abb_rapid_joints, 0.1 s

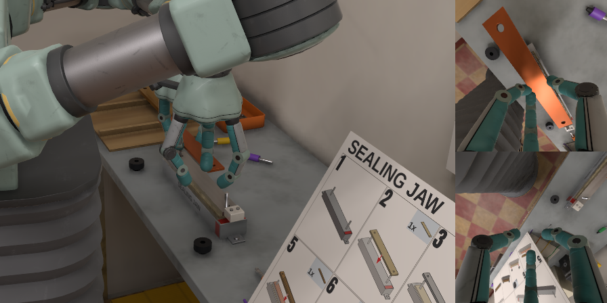R joints 120 25 -107 127 -95 85 -123, 353 -74 199, 0 0 -100, 97 24 0, 41, tips 0 -29 146, 25 14 146, -25 14 147. L joints 82 55 -85 129 -132 114 47, 383 246 92, 0 2 -100, 98 18 0, 17, tips 0 37 146, 3 -4 146, -6 -4 145. Torso joints 379. Base. Camera 132 -972 688, 24 86 -44, 97 -25 4
T_ROB_R: MoveAbsJ [119.5,24.9,-106.8,127.2,-94.8,84.9,-123.5], vmax, fine, tool0;
T_ROB_R: g_MoveTo 41.5;
T_ROB_R: Set_thumb [0.0,-29.1,146.5];
T_ROB_R: Set_index [25.0,14.3,146.4];
T_ROB_R: Set_middle [-24.6,13.9,146.7];
T_ROB_L: MoveAbsJ [82.3,54.9,-85.0,129.1,-132.3,114.0,46.7], vmax, fine, tool0;
T_ROB_L: g_MoveTo 16.8;
T_ROB_L: Set_thumb [0.0,36.8,145.8];
T_ROB_L: Set_index [3.1,-4.3,146.2];
T_ROB_L: Set_middle [-5.8,-4.1,144.7];
Set_torso [378.6];
Set_base [0.0,0.0,0.0];

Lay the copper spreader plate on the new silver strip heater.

T_ROB_R: MoveAbsJ [119.5,24.8,-106.8,127.3,-94.8,84.9,-123.3], vmax, fine, tool0;
T_ROB_R: g_MoveTo 41.4;
T_ROB_R: Set_thumb [0.0,-29.2,146.5];
T_ROB_R: Set_index [24.7,13.7,146.2];
T_ROB_R: Set_middle [-24.8,13.9,146.2];
T_ROB_L: MoveAbsJ [81.7,46.9,-84.7,127.3,-133.7,115.1,52.1], vmax, fine, tool0;
T_ROB_L: g_MoveTo 37.8;
T_ROB_L: Set_thumb [0.0,-3.2,125.8];
T_ROB_L: Set_index [-36.1,20.6,96.7];
T_ROB_L: Set_middle [31.6,18.2,101.0];
Set_base [-0.1,0.1,0.0];
